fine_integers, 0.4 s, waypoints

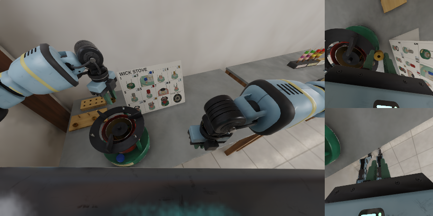R 295 -142 202, 2 1 -100, 6 -100 -1, 12. L 493 241 251, 1 1 -100, 96 -26 1, 26. Base. Camera 136 0 619, 64 0 -77, 1 -100 0
29472,-14159,20225,-31331,-944,-259,1225,49327,24116,25144,24984,19046,140,2632,0,0,0

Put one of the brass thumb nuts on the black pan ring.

29465,-14156,20228,-31328,-945,-263,1225,47412,19548,27954,23229,21206,116,1777,1,3,1
